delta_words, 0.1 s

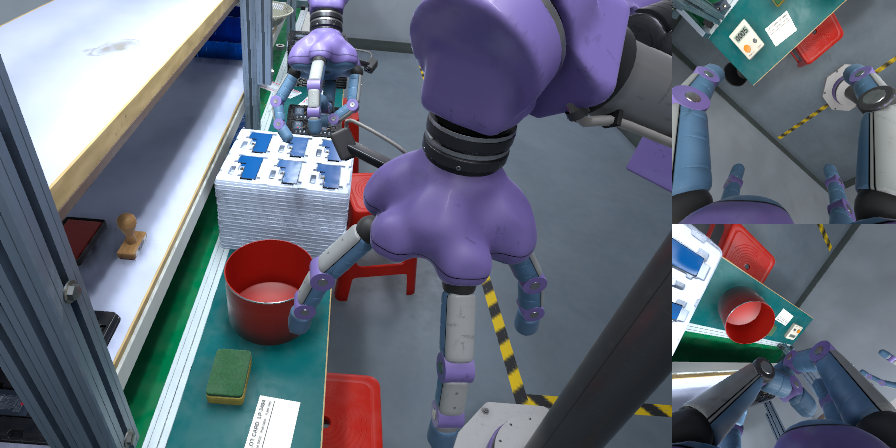R 10 401 769, 4 80 -60, -20 -59 -79, 26, tips 0 34 121, -9 0 149, 0 80 179, -68 0 179. L 103 342 293, 0 100 0, -5 0 100, 195, tips 0 110 179, 110 0 179, 0 -110 179, -110 0 179. Camera 778, 5 62 78, 100 -8 0

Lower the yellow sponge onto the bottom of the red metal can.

R left 7 down 9 near 20 tipnear 10 cw 4 tipright 2t500500501i490500486m500500500r500500500 L right 0
